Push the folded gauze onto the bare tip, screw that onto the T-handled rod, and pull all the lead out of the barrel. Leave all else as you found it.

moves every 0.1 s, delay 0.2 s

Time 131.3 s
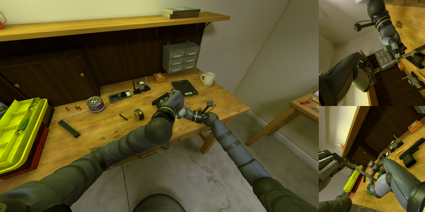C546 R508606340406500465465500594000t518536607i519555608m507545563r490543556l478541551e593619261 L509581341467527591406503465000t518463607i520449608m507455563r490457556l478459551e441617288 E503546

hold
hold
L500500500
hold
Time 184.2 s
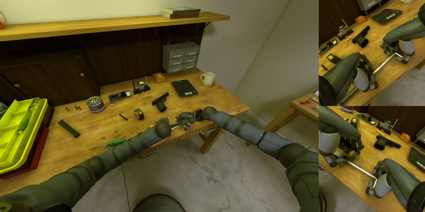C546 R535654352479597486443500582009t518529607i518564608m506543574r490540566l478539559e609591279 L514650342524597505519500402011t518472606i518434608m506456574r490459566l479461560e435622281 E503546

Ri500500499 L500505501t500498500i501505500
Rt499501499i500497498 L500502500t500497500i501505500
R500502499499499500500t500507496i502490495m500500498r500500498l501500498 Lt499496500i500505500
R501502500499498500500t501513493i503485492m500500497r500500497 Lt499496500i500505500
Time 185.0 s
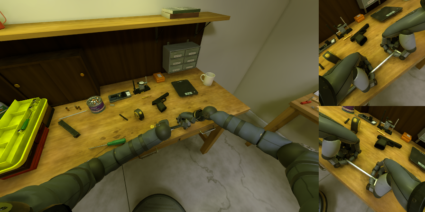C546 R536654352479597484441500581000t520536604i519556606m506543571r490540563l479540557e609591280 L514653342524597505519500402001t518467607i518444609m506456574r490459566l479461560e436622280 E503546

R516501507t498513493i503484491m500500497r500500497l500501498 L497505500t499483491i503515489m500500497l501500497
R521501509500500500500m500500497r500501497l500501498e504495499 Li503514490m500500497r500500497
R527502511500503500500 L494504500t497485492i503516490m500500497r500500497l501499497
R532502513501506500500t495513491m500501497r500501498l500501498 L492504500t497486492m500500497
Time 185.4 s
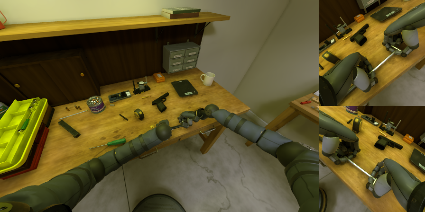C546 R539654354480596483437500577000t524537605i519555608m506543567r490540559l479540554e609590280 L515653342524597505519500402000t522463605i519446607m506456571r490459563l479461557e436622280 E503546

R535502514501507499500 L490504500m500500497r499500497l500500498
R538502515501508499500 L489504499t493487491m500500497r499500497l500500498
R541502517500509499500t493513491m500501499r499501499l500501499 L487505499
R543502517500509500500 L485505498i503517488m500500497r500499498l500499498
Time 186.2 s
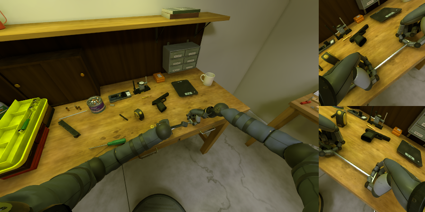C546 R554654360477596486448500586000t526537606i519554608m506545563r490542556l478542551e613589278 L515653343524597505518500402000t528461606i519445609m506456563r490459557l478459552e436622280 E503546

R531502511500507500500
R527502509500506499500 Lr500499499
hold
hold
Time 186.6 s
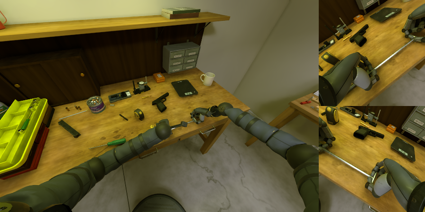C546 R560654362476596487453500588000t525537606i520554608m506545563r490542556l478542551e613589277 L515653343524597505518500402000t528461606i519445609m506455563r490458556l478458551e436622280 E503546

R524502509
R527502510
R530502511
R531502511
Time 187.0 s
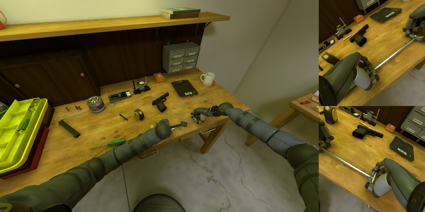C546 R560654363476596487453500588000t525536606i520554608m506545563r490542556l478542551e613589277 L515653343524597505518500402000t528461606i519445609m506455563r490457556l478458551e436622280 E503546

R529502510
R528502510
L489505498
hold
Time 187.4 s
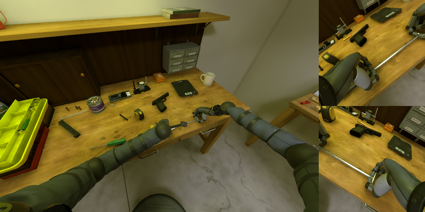C546 R566654365477597488454500589000t523536606i519554608m506545563r490542556l478542551e613588277 L513653343523597505518500402000t526461606i519446608m506455563r490457556l478458551e435622280 E503546

hold
R504502501
R501502499
R498502498
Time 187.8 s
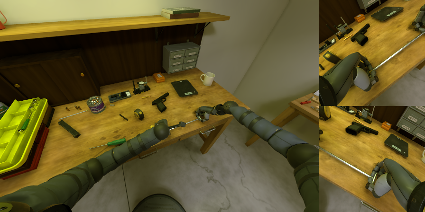C546 R568654366477596488455500589000t523536606i519554608m506545563r490542556l478542551e613589277 L512653343524597505518500402000t525462606i519445608m506455563r490457556l478458551e434622280 E503546

R495502497
hold
Lt498486492i504516490
hold
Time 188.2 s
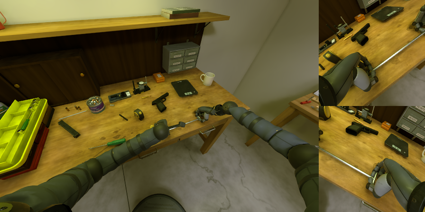C546 R566654365477597488456500590000t522536606i519554608m507545563r490542556l478542551e613588277 L512653343524597505518500402000t523463605i519446608m506455563r490457556l478458551e433622279 E503546

hold
hold
R499502500
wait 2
R497502499t499508496i501492496 Lt499493496i502508495
R496502499t500501500i500499500 L499504500t500501500i500501500
R495502498t500498500i500501500e501498501 L499503500t500502500i500499500
R495502498t501497500i500503500 L500502500t499503501i499498500
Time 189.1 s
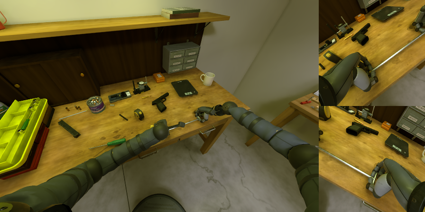C546 R566654365477597488456500590000t521536606i519554608m507545563r490542556l478542551e613588276 L511653343524597505519500402000t524463605i519446608m506455563r490457556l478458551e433622279 E503546

R495499498t501496500i500504499 L501501500t499503502i499496500
R496494499t499493500i499510500m500499503r500499502l500499501 L502499501t498507501i499490500m500501503r500501502l500501501
R500487500500501500500t497494500m500499506r500499506l501498504 L503493501t495514500i498482500m500501507r500503503l500501503e500497505
R505484502500502500500t497498500m500500506r500500505l500499503 L503487501t495509499m500502507r500502506l500501503
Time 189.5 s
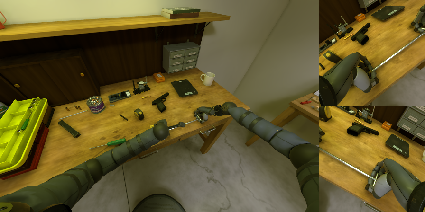C546 R565654364477596488456500590003t522533606i519557608m507545563r490542556l478542551e614588276 L512653342524597505519500402002t523466606i519444608m506455563r490457556l478458551e433622279 E503546

R512490505500503500500t497500500m500500506r500500503l501498505 L499483499500498500500i499495500m500500506r500501504l501501506
R517499508500504500500t498501500m500500505r500500502l500500503 L493482497500495500500t498499500i500501500m500500505r500500503
R516509507m500499504r500500502l500500502 L483487492500491500500r500500502l501501504
R510514505r500500502l500500502 L474495488500488500500i500501500r500500502
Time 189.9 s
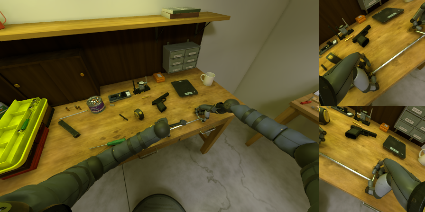C546 R568649365476597489459500591011t518528606i518566608m507544571r490541562l478540556e616585276 L512648342524597505521500402020t518477606i517428608m506457571r490460562l478460557e434621281 E503546

R505513502500501500500r500500502 L472503486500488500500r500500502
R502508501m500500501r500500502 L476507488499491500500r500500502
R500504500 L484509492499495500500r500500502e488502492
Rr500499501l501499501 L491508496
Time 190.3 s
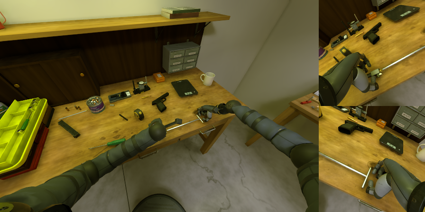C546 R572653367476596489462501592011t518529606i518566608m507543574r490541564l478540559e614588276 L502646337523597509536500407018t517476606i517429608m506457574r490460564l479461559e429624275 E503546

Rr500499501
hold
L500500500
hold
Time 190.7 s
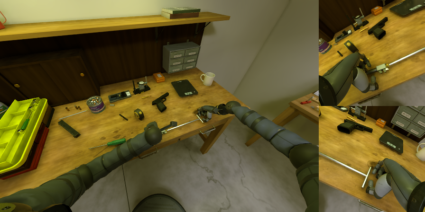C546 R572654367476596490462500592010t518529606i518565608m507543574r490540566l479539560e614588277 L498649336523597509538499408018t517476606i517429608m506457574r490460566l479461559e426624274 E503546

Rt500500501
Ri499499500
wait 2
R500502499 L501503501t500495500i500505500
R499502498501500500500 L500506501
R499502497t499499501 L500508501501501501500i500505500
R499502497500501500500 L500510501i500505500
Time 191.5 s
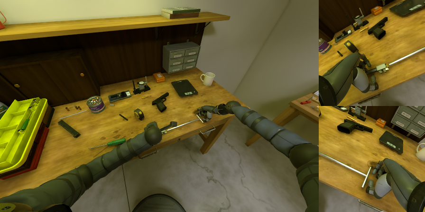C546 R572654367476597490462500592010t518529606i517565608m507543574r490540566l479539560e614588276 L498650336523597509538499408015t517474606i517432608m506457574r490460566l479461559e426624274 E503546

L500509501i501505500
L500506500t500498500i500500499
Rt501498501 L500503500t501497500i500498500
Lt501496500
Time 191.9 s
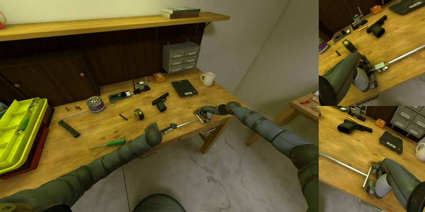C546 R572653367476597490463500593009t517530606i517565608m507543574r490540566l479539560e615587276 L498653337522597509538501407009t517471606i518437608m506457573r490460566l479461559e426624273 E503546

R499503498 Lt500496500
R497503498t501498501
R494502497t501497501 Lt500498500
R490502495
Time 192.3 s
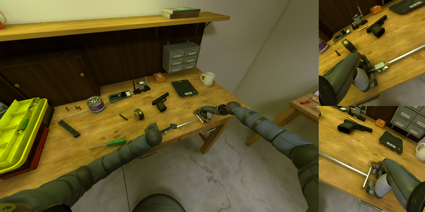C546 R572654367476597491463500593010t517529606i517565608m507543574r490540566l479539560e615588276 L498653337522597510538501407006t518467606i518435608m506457573r490460566l479461559e426624273 E503546

R488502494 Lt500499500
R487502494 Lt500498500
R485502494 Lt500502499i500502499
R485502494t500500501 Lt501496497i501507497m500500499r500499498l500500499
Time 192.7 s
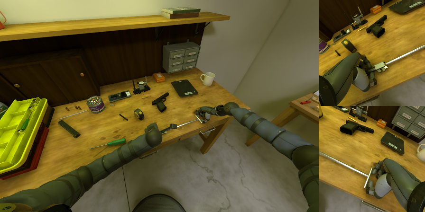C546 R568654365476597491463500593011t517528606i517565608m507543574r490540566l479539560e615588275 L498653337522597510538501407004t518465607i518435608m506457573r490460566l479461559e426624273 E503546

R485502493e501498500 Lt501490494i502512494m500500497r500500497l500500497
R484502493i500501500 Lt502485492i503514493m500500497
R483503493t502500502 Lt502487493m500500497r500500497l501499497
R481503492 Lt503487493i502512494m500500497r500500497
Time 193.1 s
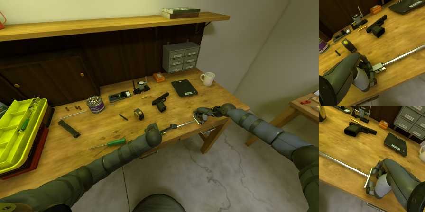C546 R563654363476597491463500593011t516528606i517565608m507543574r490540566l479539560e615587275 L498654337522597509538501407001t517464604i518440606m506456570r490460564l479461557e426624273 E503546

R479503492 Lt503487494i501513494m500500497r500500497l501499498
R478503492i500499500 Lm500500497r500500497l500500498
R479504492t504499501 Lm500500497l500500498
R479504492 Lr499499497l500500498
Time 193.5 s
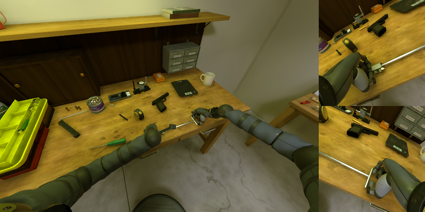C546 R559653362476597491464500593011t515529607i517566607m507543574r490540566l479539560e615587275 L496654337521597510539501408000t516462604i518440606m506456566r491460560l479460554e425624272 E503546

Rt505498501i500498500 Lm500499498l500499498
hold
Rt506499501
Rt506499501i500498501 Lr500498499l500499499
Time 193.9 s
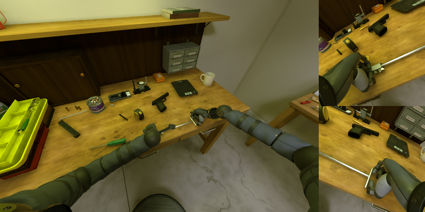C546 R558653361476597492465499594011t515529607i517566607m507543574r490540566l479539560e615587275 L496654337521597510539501408000t515462604i518439606m506456564r490459557l479459552e425624272 E503546

R483503494
R480504493t507499501 L508500501
R477504492
R471504489499497500500t507500500 L507500501
R464504486
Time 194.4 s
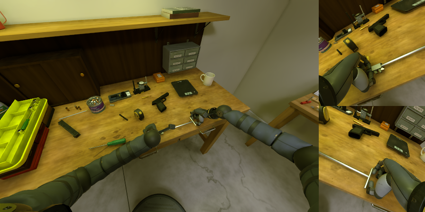C546 R557653361476597492465499594011t516528607i517565608m507543574r490540566l479539560e615588275 L495654336521597510539501408000t515462604i518439606m506455563r490457556l478458551e424624272 E503546

R460504485499496501500t507500500 L508500501
R460504485t507501500 L508500500
R462504485t507501500
R463503485t508501500
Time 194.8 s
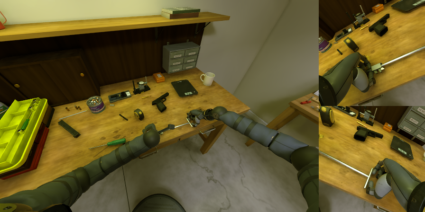C546 R549653357476597491463499593011t516528607i517565608m507543574r490540566l479539560e614589276 L495654336521597510539501408000t516462604i518439606m506455563r490457556l478458551e424624272 E503546

R466503486498497501500 L509500501
R469504487t508502499e492505506
R472503488e492504506
R473503488
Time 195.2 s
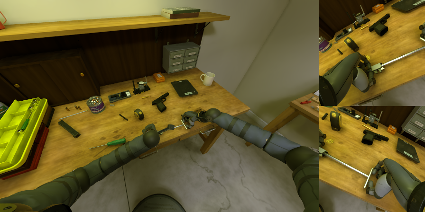C546 R541653354476597491462500593011t517528607i518565607m507543574r490540566l479539560e612591276 L495654336521597510539501408000t516462604i518439606m506455563r490457556l478458551e424624272 E503546

R476503490
R487503495t503502499i500500501
R497502498500500499500t496500500 Lt502491495i502509495
Rt494499501i500502501 Lt502490495i502510495
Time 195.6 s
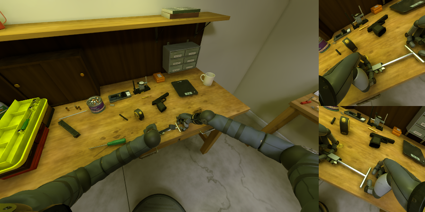C546 R533654351475596489461500592009t524529606i518564608m507543574r490540566l479539560e610592278 L497654336522597510538500407000t517463605i518440606m506455563r490457556l478458551e425625272 E503546

Lt501494497i501507497m500499499r500499499
Lt501496498i501505498
Rt498499500i499502500
hold
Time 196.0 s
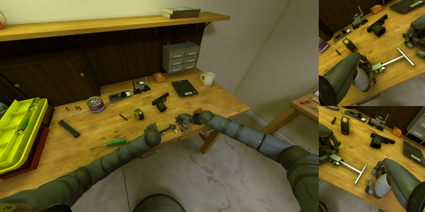C546 R532654351476596490461500592009t519529606i518564608m507543574r490540566l479539560e610592278 L497653336522597509538501407001t517463605i518439606m506455562r490457556l478458551e425624272 E503546

hold
Ri500502501
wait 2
R503499501t498499501 Lt500497499i500503499
R504496501500499500500 Lt500500501i500501500
R503490501500498500500t499500500 Lt500502500i500499500
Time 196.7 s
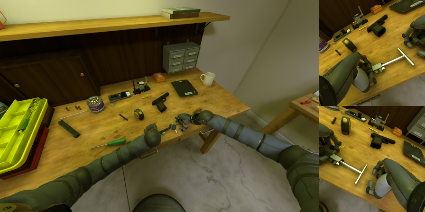C546 R532654350476596489461500592011t517529606i518566608m507543574r490540566l479539560e610592278 L497654336522597509538501407002t517464605i519439607m506454562r490457555l478458551e425624272 E503546

R499485500500495500500t501500500i500499500 Lt500503500i500497500
R490484496501490499500 Lt500504500i500496500
R480488491501485499500i500499499 L499499500t500508500i499492500m500501503r500501502l500501501
R472497488500484500500 L498495500t500508500i499495500m500502507r500502506l501503503
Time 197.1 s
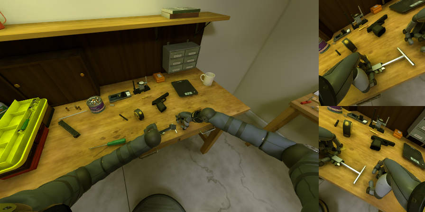C546 R531648350477597488453500588011t517528607i518566608m507543574r490540566l479539560e610590279 L497654336522597509538500407007t517467605i519436607m506454562r490457555l478458551e425624272 E503546

R471505488500485500500 L496490499t500507502i499497501m500502507r500501504l500501504
R478512491500490500500 L496484499500501500500t500503502m500501507r500503504l500501503
R487515495500495500500 L497481499500504500500t500501501m500500505r500501505l500501505
R497514499 L501483501500510500500
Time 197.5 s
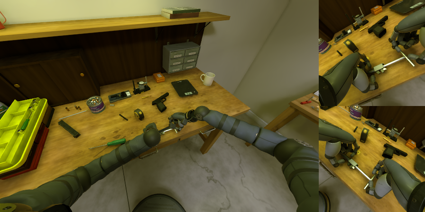C546 R521650345481597484436500577011t517528607i518566608m507543574r490540566l479539560e606591283 L496650336522597509537500407017t517476607i517431608m506457570r490459560l478460554e424624272 E503546

R506510502 L503488502500515500500m500500502r500499503l501500504e486490510
R514507504500501500500 L503493503499517499500r500500502
R519506506500503500500t498500500 L503498503499515499500
R522506507500504500500 L504500503500510499500
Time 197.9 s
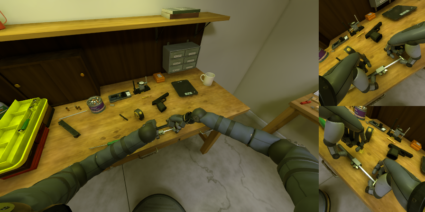C546 R521653346481597484435500576010t520529606i518566608m507543574r490540566l479539560e605592283 L497644336524597505519500402017t517476607i517431608m506457574r490459565l479461559e419621277 E503546

R523506508500504500500t496499501 L505501503500504500500
R522506507500503500500t495498501 L509500504
R520506506500503501500e508496495 L514500506
R516505505500503501500t495498501 L519501508
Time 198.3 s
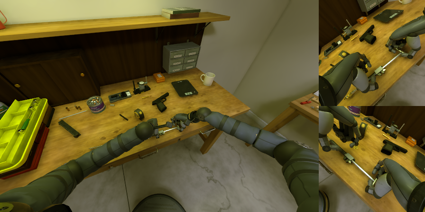C546 R529653349480597484440501580010t520530606i518566608m507543574r490540566l479539560e608591281 L499644337524597502510500401017t517476607i517431608m506457574r490460566l479461560e419620278 E503546

R512505504t495499501 L523503510
R508506502t495499501 L522507509
L517509507
L511508504
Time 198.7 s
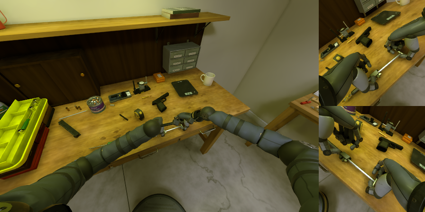C546 R533653350479597485442500581011t518528606i518566608m507543574r490540566l479539560e609590281 L507645341524597502510500401017t517476607i517431608m506457574r490460566l479461560e427620281 E503546

L506506503
L503504502
L501502501
Rt497500500
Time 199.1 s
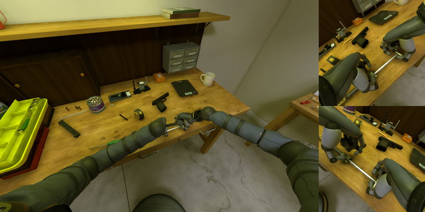C546 R533653350479597485442500581011t517528607i518566608m507543574r490540566l479539560e610590281 L510648342524597502510500401017t517476607i517431608m506457574r490460566l479461560e430621281 E503546

hold
hold
Rt498500500
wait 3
Rt498501499
hold
hold
Rt500505500i500495500 L504503502t500495500i500505500
Rt501505500 L507506502500498500500
Ri501495500 L509509502500497500500i500505500
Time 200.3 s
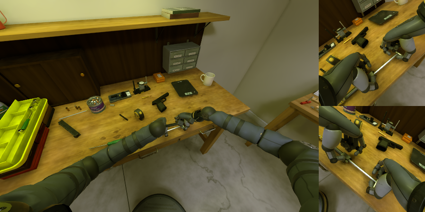C546 R533653350479597485442500581009t517529606i518564608m507543574r490540566l479539560e610590281 L511648342524597502510500401015t517475607i517432608m506457574r490460566l479461560e431621281 E503546

Ri500495500 L509511502500497501500i501505500
Ri500495500 L506509501500498500500t501499500i501505500
Rt499501500i500495500 L502508500t500498500i500505500
Rt499502500i500495500 L500504500t500497500i501505500e499499502
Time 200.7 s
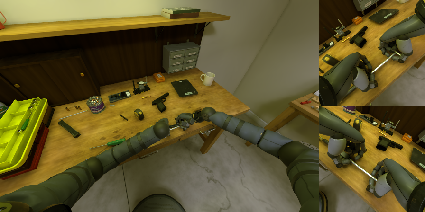C546 R533654350479597485442500581001t518534606i518558608m507543574r490540566l479539560e609590280 L514652342524597503514500401007t518470606i518439608m506457574r490460566l479461560e434622280 E503546

Rt500504498i501496498m500500499r500500499l500500499 Lt500496500i501505500
R504502500t501510495i502491494m500500497r500500497l501500497 Lt500496500i500501500
R506502502500499500500t502515491i503487490 Lt500496500
R509501504500498500500i503487492m500500497r500500497l501501497 L500502500t499496499
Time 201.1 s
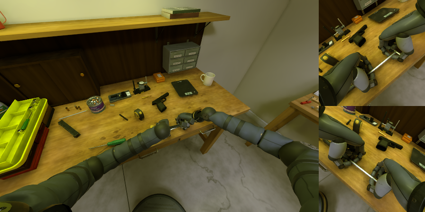C546 R534654350479597485442500581000t518535605i519555607m507543573r490540565l479539558e610590280 L514653342524597503514500401002t518467607i519443609m507457573r490460566l479461560e434621281 E503546

R510500505500497500500t501515493i503486492m500500497r500500497l501500497 L500503500
R514501506m500500497l500500498 L499504500t500496497i501507496m500499500r500500499l500500499
R518501508500501500500i503485491m500500497r500500497l500500498 L498505500t501490494i503513493m500500497r500500497l500500497
R524502510500503499500m500500497l500500498 L496505500t500486491i504517489m500500497
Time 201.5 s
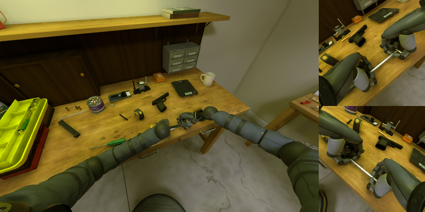C546 R537654352479596484439499579000t520538605i519556607m507544569r490540561l479539555e610590280 L515653343524597504514500401000t519464606i518442608m507457573r490460566l479461560e435621281 E503546

R529502512501505499500m500500497r500501497l500501498 L495505500m500500497r500500497l501500497
R532502514500507499500 L494504499i500517488m500500497r500500497
R535503515500508499500t494512491m500500497l500501499 L491504499t496487492i503516490m500500497r500500497l501499498
R538503516501508499500 L490504499i503515491m500500497r500500497l500500498
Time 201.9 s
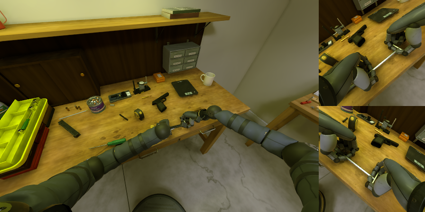C546 R543654355478596485443500582000t527539606i519555608m507544565r490540558l479540552e612589279 L515653343525597504514500401000t526461605i519445607m507456569r490460562l479461556e435622281 E503546

R542503517501508499500m500501498r500501499l500501499 L488504499
R545504519501509499500 L486505499m500500497r500499497l500500498
R545504519500509500500 L485505499
R545504518500509500500m500501500r500501499l500501499
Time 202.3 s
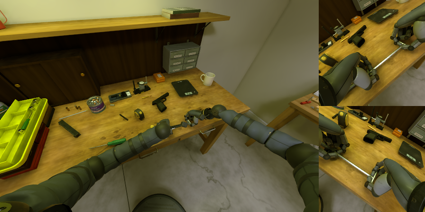C546 R551654358477597487450499586000t527538606i520555608m507544563r490541557l478541551e613588278 L515653343525597504513500401000t528459606i519444608m507456565r491460559l479461553e435621281 E503546

R543504517500509499500e506495496 L486506498m500499499r499499499l500499499
R538504515500508499500e505495497
R533504512500507499500
R529504510 Li503517489r500499499l500499499
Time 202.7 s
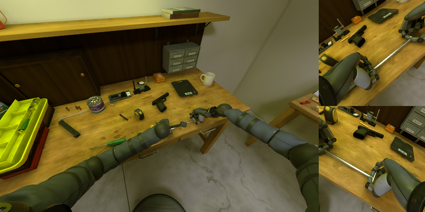C546 R559654362476596489456499590000t524537606i520555608m507545563r490542556l478542551e614587277 L515653343525597504513500401000t528459605i519443608m507455563r490458557l479459552e435621281 E503546

hold
hold
R527504509
R529504510
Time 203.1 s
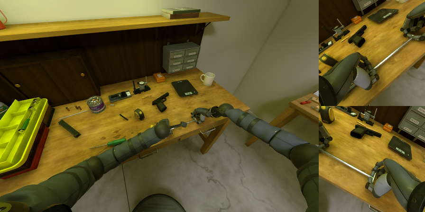C546 R560654363476597490457499590000t524537606i520554608m507545563r490542556l478542551e615587277 L515653343525597504513500401000t528459605i519443608m507455563r490458556l478458551e435621281 E503546

R532504511
R532504511
R532504511
R529504510
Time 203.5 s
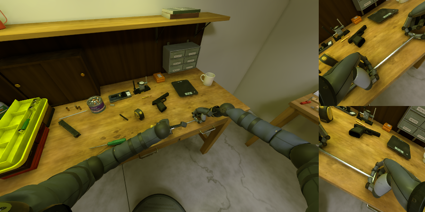C546 R563654364476597490457499590000t523537606i520555608m507545563r490542556l478542551e615587277 L515653343525597504513500401000t528459605i519443608m507455563r490458556l478458551e435621281 E503546

R528504509
L491504499
hold
hold
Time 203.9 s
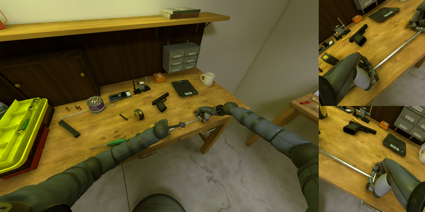C546 R568654366477597490458499591000t522537606i520555608m507545563r490542556l478542551e615587277 L513653343524597504514500401000t526460605i519444608m507455563r490458556l478458551e433622281 E503546

R506505501
R502505500
R499505498
R497505498
R497505498 Lt496487492i503515491r500499500
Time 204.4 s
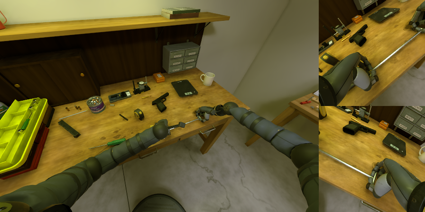C546 R568654366477597490459499591000t521537606i520555608m507545563r490542556l478542551e614587277 L513653343524597504514500401000t525461605i519445608m507455563r490458556l478458551e432622280 E503546

hold
hold
hold
R499505499t500511494i502489493r500501500 Lt497490494i502511493
